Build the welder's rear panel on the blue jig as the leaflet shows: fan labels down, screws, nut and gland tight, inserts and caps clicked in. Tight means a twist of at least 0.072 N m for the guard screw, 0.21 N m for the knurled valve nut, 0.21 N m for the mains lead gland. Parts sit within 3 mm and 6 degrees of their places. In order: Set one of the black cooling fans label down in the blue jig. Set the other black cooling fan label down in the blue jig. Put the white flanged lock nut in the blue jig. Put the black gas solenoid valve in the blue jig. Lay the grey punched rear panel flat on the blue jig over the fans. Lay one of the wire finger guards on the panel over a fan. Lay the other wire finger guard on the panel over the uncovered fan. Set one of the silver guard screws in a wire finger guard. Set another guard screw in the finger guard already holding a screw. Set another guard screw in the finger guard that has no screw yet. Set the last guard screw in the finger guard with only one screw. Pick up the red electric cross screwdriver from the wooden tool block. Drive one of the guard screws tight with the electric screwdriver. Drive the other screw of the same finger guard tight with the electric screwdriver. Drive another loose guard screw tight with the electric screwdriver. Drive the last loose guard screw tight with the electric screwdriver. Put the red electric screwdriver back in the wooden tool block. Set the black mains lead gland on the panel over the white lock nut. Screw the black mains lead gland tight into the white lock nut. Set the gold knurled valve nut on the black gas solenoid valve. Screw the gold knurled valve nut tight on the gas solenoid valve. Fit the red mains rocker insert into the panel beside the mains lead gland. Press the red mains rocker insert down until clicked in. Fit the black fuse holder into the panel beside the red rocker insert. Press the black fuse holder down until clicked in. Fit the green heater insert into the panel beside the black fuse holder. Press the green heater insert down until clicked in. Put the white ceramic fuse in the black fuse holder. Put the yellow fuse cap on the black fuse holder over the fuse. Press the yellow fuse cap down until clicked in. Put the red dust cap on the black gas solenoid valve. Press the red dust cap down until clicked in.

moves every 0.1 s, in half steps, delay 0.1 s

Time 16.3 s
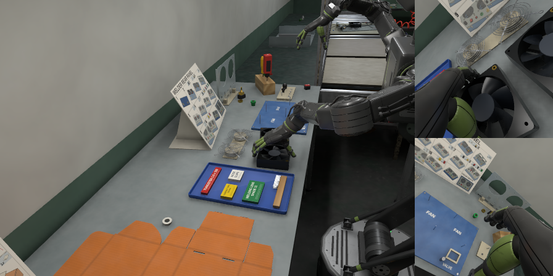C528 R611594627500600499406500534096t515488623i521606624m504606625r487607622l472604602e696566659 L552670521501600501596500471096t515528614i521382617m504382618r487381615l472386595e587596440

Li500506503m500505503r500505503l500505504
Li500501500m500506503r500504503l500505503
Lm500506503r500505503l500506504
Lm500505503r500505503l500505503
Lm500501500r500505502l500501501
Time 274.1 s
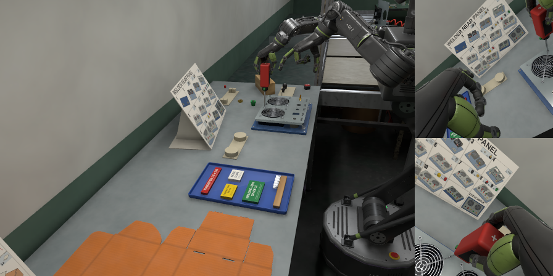C528 R557618624498600498404499529035t519521624i522572625m505571625r490543555l478542551e640577668 L583595548501600501594499466061t514494625i519469588m504368619r491467568l481466562e623574470

hold
Rt503543482m500481493
hold
Rt502543482
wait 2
R504498502500498500500
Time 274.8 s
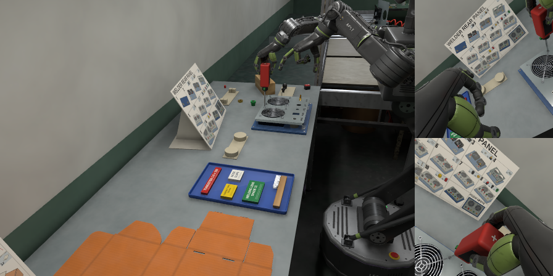C528 R557618624498600498404499529035t518521624i522572625m505571625r490543555l478542551e640577669 L583595548501600501594499466061t514494625i519469588m504368619r491467568l481466562e623574470

R504498502500496500500t502543481e502496501
R504498502500494500500
R504496502500494500500
R502494501500494500500t501543482
R502492501
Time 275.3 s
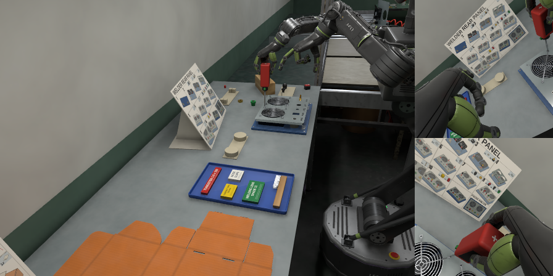C528 R557618624499600498403499525035t517521624i522572625m505571625r490543555l478542551e640577669 L583595548501600501594500466061t514494625i519469588m504368619r491467568l481466562e623574470

R504490502
hold
hold
hold
hold
R502490501
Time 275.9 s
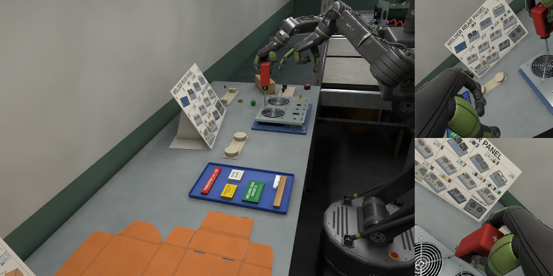C528 R557617624498600498403499524035t515521624i522572625m505572625r490543555l478542551e640576669 L583595548501600501594499466061t514494625i519469588m504368619r491467568l481466562e623574470

R504482500
R515472500500502500500
R531468503500504500500
R563472507500508500500
R591482508500512500500e534478542
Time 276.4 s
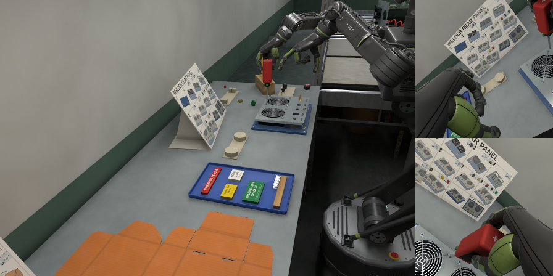C528 R561612624499600498403499526035t514521624i522572625m505572625r490543555l478542551e642574670 L583595548501600501594499466061t514494625i519469588m504368619r491467568l481466562e623574470

R604486508502512501500e539476544
R600492506500512500500e535482538
R574504505501510498500
R545512503501506498500
R519510502
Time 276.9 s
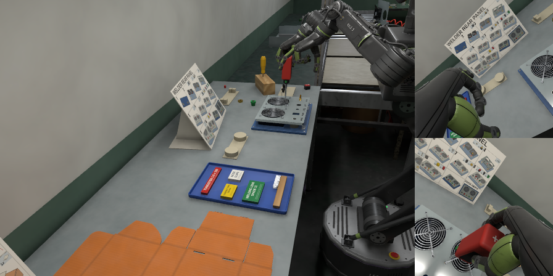C528 R584612626497600499407498535035t514521624i522572625m505572625r490543555l478542551e650570681 L583595549501600501594500466061t514494625i519469588m504368619r491467568l481466562e623574470

hold
R504498502
hold
hold
Rt503543482i499478493m500479491
